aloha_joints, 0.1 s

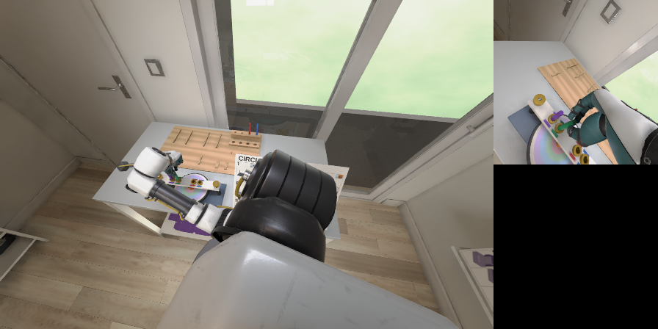R joints 14 0 102 -30 -93 49, 463 -316 971, 1 0 -100, 55 -83 0, 10, tips 14 32 124, 24 56 126, 6 57 125, -10 43 56, -22 42 51. Torso joints 455. Base. Head -67 53. Camera 20 -71 1549, 23 -55 -80, -92 -39 0
[0.244, 0.003, 1.781, -0.520, -1.618, 0.852, 0.10, 0.014, 0.032, 0.124, 0.024, 0.056, 0.126, 0.006, 0.057, 0.125, -0.010, 0.043, 0.056, -0.022, 0.042, 0.051, 0.455, 0.000, 0.000, 0.000, -1.170, 0.926]

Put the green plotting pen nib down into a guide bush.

[0.298, 0.109, 1.764, -0.457, -1.711, 0.937, 0.35, 0.015, 0.023, 0.124, 0.024, 0.071, 0.126, 0.006, 0.071, 0.125, -0.010, 0.040, 0.060, -0.022, 0.041, 0.055, 0.455, 0.000, 0.000, 0.000, -1.169, 0.926]
